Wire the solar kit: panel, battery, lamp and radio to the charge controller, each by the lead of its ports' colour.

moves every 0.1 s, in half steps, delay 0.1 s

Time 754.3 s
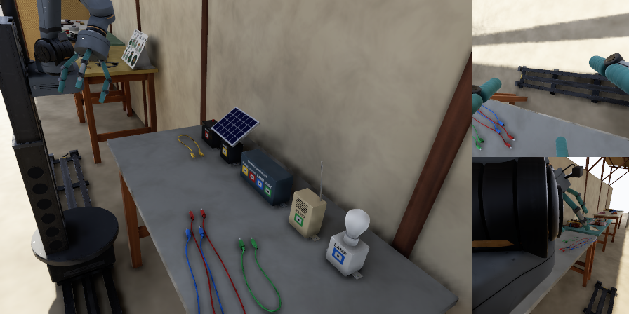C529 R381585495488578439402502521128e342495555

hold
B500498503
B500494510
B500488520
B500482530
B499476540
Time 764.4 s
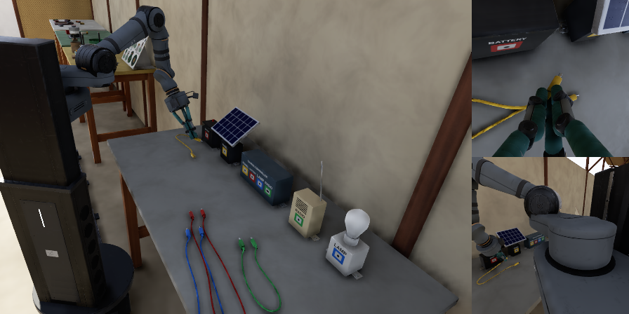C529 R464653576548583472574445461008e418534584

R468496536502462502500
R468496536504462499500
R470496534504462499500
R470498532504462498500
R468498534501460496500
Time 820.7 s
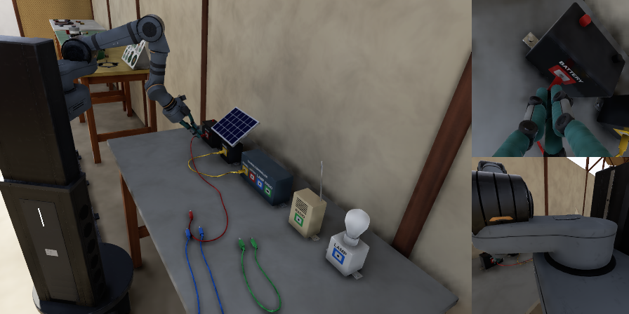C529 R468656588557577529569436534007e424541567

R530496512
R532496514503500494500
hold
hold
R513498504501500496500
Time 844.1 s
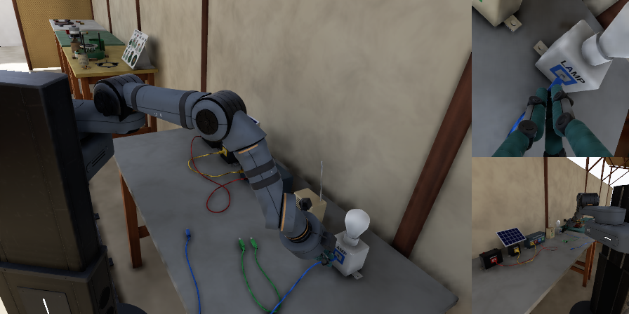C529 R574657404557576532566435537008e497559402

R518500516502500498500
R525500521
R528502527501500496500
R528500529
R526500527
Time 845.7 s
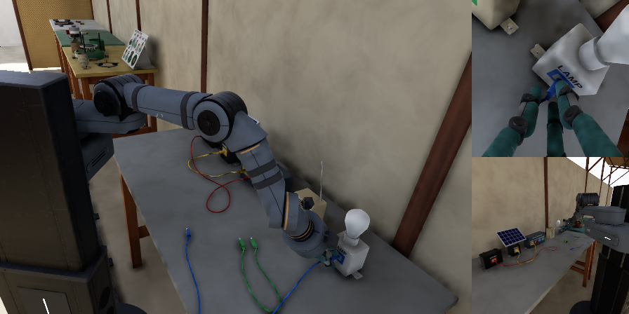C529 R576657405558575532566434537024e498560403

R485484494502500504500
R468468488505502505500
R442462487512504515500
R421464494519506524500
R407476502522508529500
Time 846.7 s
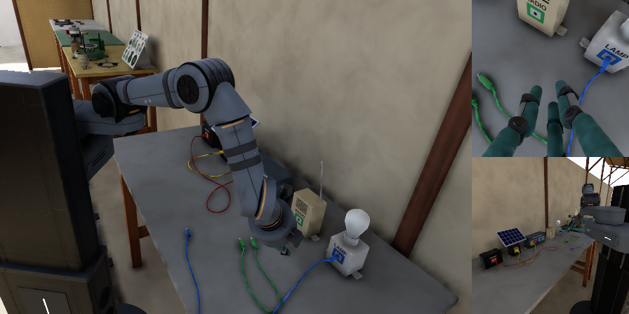C529 R544649407536582545587453515024e489541394

R400506519517510536500
R400506519515510536500
R402504521513510537500
R400504519513510537500
R400504519511508537500
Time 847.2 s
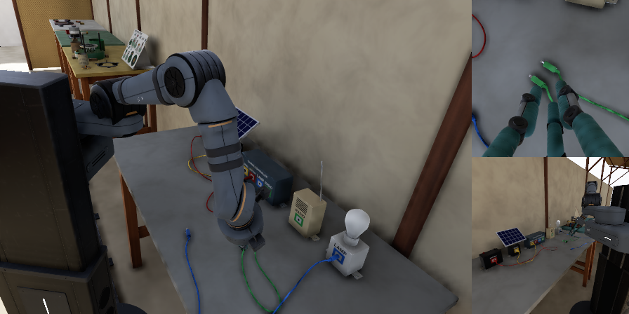C529 R517650412516583554598481500024e485537390

R402506519509508537500
R402508519509508537500e497504474
R402512519507510537500
R410526520505508538500
R424540522505506536500
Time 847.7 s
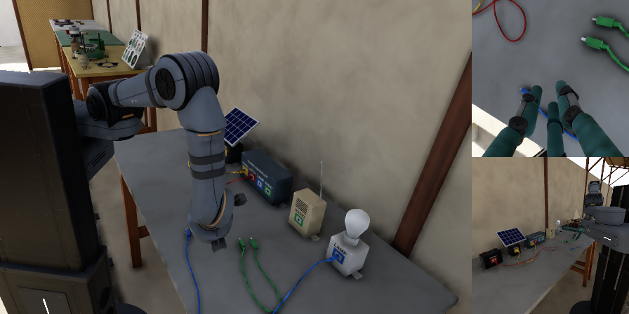C529 R491652417495579561599514491024e483537384

R450544522503504526500
R477536513500502514500
R493520505
hold
hold
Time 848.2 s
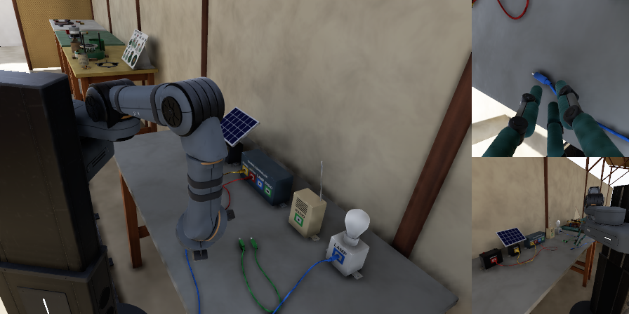C529 R479661421482575563594533488024e486547381

R502500500
R501502504
R492510529
R484518550
R487522542
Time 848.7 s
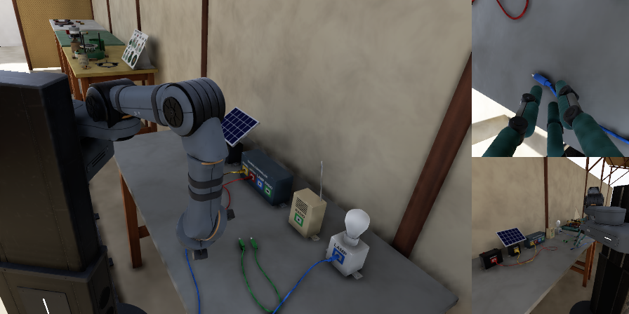C529 R479662423482575563594533488024e487548383

R494520519
R499514504
R500510502
hold
R498506502500498500500
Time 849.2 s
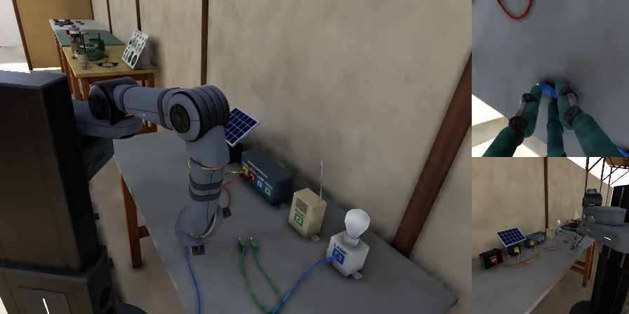C529 R477666429482575563594533488024e488552385

hold
hold
R498508502500502502500
R498510502500504502490
R496510502498504500490
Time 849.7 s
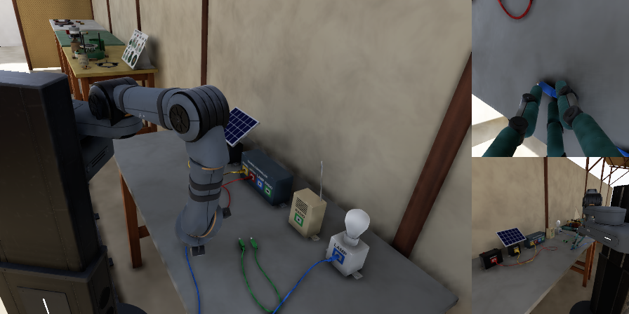C529 R477666429482575564594533487024e488552385

R496510502498502500490
R494508503500500502490
R492506503500498502485
hold
hold
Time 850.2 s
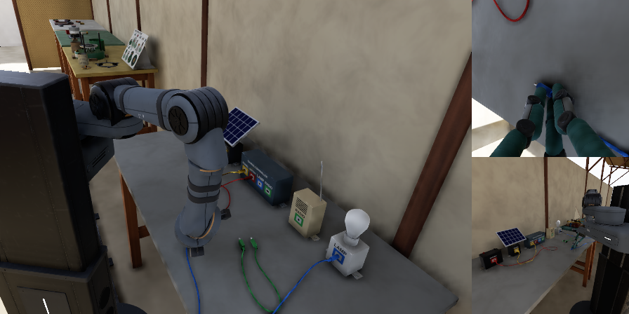C529 R478666429484575564594532486010e488552385

hold
hold
hold
R498500502
R499482504498506500500
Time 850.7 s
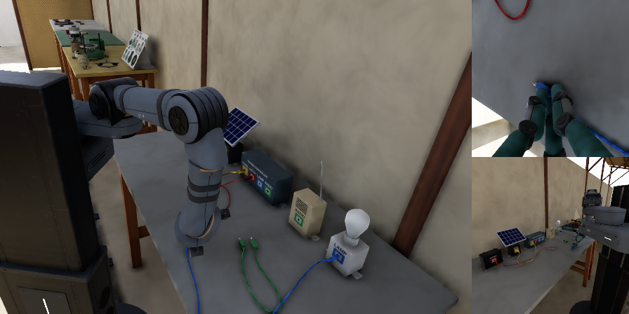C529 R477667429483576563594532486008e488552385

R503462508496512501500
R512448517494522501500
R522446531492530501500
R532456548492534501500
R538472558494536501500
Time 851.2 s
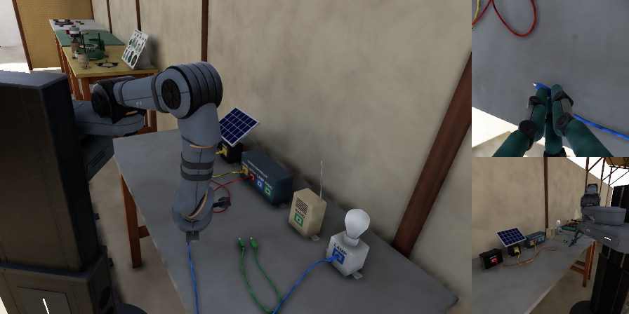C529 R480657433493579561590532470008e484540390

R540486563494536501500
R540494563496536501500
R540496563496536499500
R542498563498538498500
R542498563498538498500
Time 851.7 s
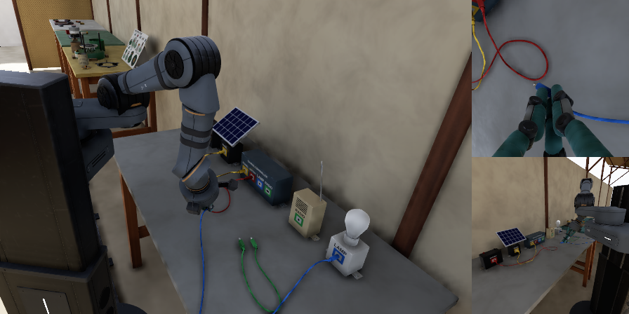C529 R491653450512582556575530440008e482533408

R542498563500538498500e494496577
R540498563499536496500
R542500563499536496500
R542500563501538496500
R542500563503538496500
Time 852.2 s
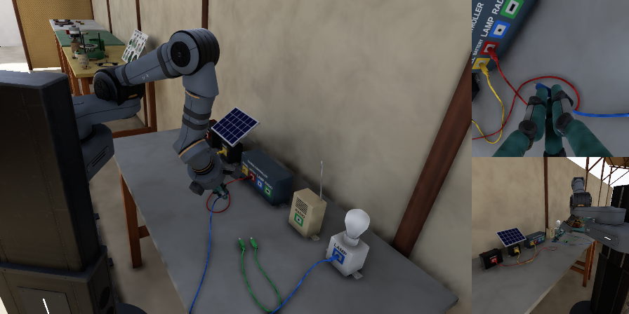C529 R502652467532582548551528419008e480533431

R544502559503536496500
R548506558505536493500
R551516552507536493500
R550522542505534493500
R544518531503524496500
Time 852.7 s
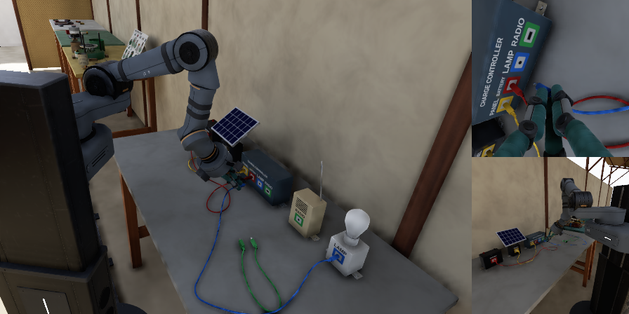C529 R515654483550578538522531408008e480538454

R535510520504514498500
R519504510
hold
hold
hold
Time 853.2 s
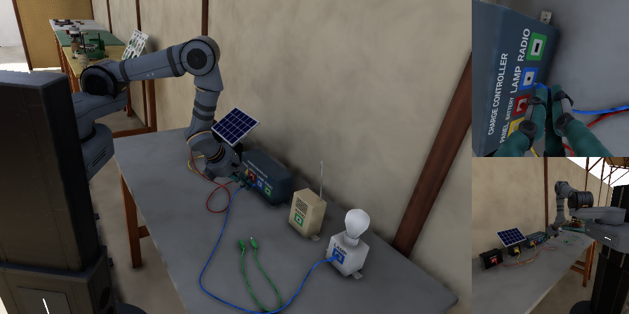C529 R522656487556576534511533406008e481542463

R506498503500508498500
R511498505500514498500
R511498507
R509498507500504500500
R511500505
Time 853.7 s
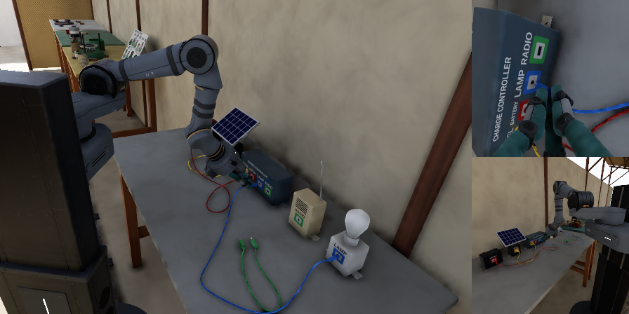C529 R524656489559575530506533406008e480542466

R511500505
R513500506
R517498508500500498500
R523498509501500496500
R525498509
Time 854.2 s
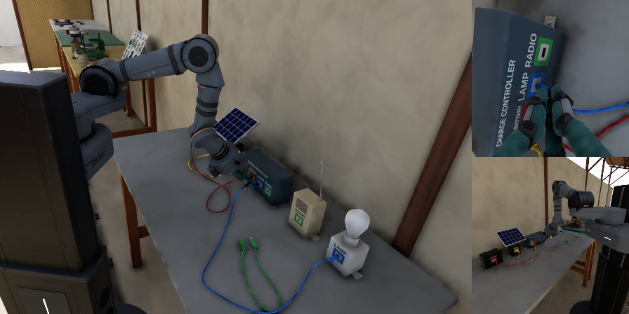C529 R526656490558576530505533406008e481542469

R525498509501500494500
R525496509
hold
hold
R513498504501500496500
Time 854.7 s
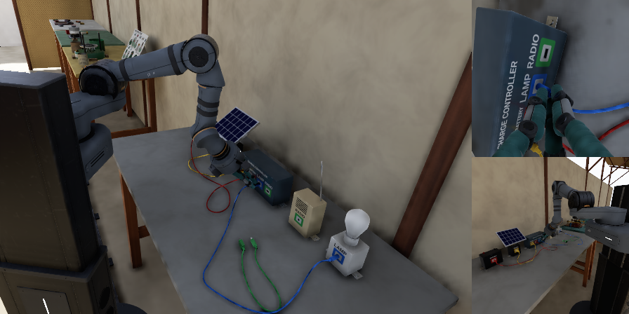C529 R527656490558576530505533406008e481542469

R502500500502500498516
R500500500
hold
hold
R498496498
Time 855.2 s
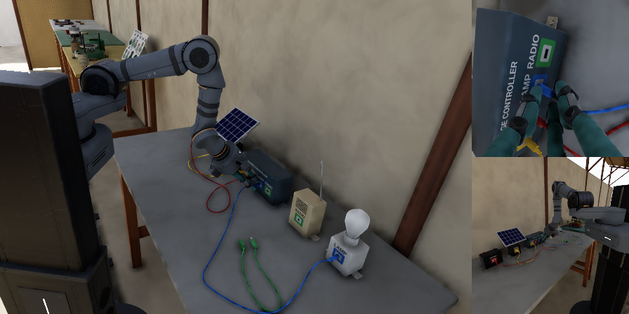C529 R527656490559575530506533406024e481542469

R489486493
R476470487
R463454483
R461446481
R491450491501496496500
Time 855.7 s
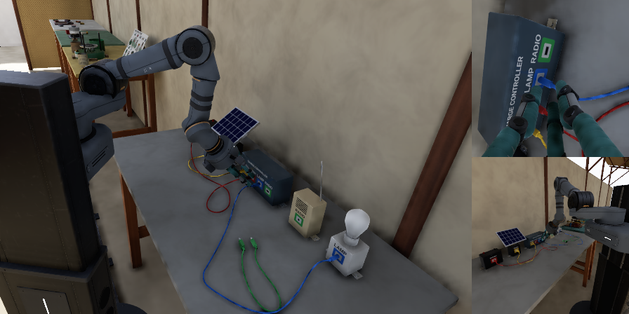C529 R521649487559575530506533406024e478536466

R525456507505492489500
R557448517508486483500
R574440523509480477484
R576450525511478472500
R572466523511476472500
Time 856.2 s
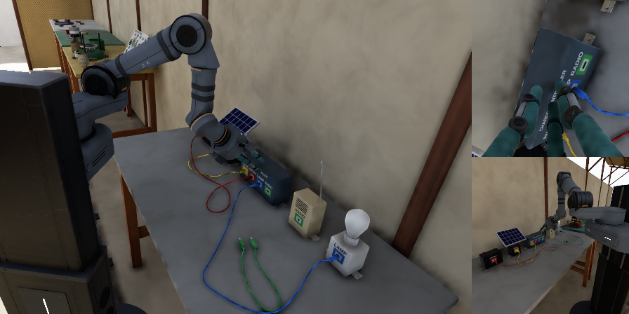C529 R532634490565564541521536409022e475529462

R563478522511474472500
R555480519511472472500
R546476514509472473500
R537472509507470475500
R529470506503470477500
